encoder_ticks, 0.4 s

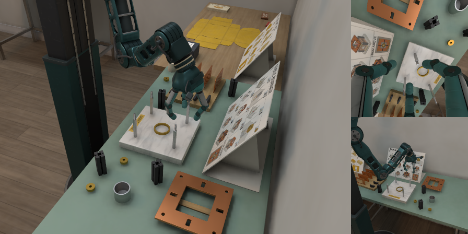R joints 35 16 115 15 -93 162, 437 -211 202, 0 0 -100, -98 18 0, 63, tips 0 -40 153, 34 20 153, -34 20 153. Torso joints 811. Base. Camera 627 -935 768, -23 75 -62, 94 33 5
2441,2232,3356,2220,984,3893,63,0,-40,153,34,20,153,-34,20,153,811,0,0,2048

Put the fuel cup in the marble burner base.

2458,2242,3355,2223,973,3892,64,0,-41,152,35,20,153,-35,20,153,811,0,0,2048
